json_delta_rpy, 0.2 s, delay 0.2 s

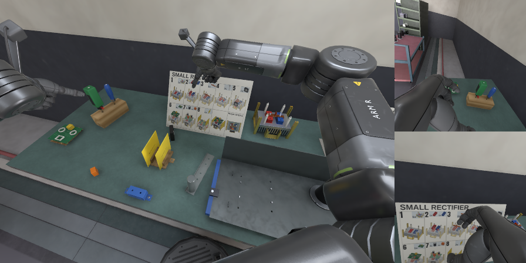R 629 -191 302, 35 27 -90, 57 -82 -2, 60, tips 15 9 124, 24 84 125, 7 84 126, -10 40 66, -21 40 59. L 541 251 381, 69 -33 -65, -42 -91 1, 53, tips 15 1 125, 15 -92 126, 6 -43 72, -10 -40 64, -21 -39 58. Base. Head -16 47. Camera 58 -16 632, 66 -19 -73, -27 -96 0

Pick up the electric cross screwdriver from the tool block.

{"right": {"position": {"x": 5.8, "y": 28.8, "z": -21.8}, "rotation": {"roll": 1.6, "pitch": -1.7, "yaw": 1.2}, "grip": 0.63}}
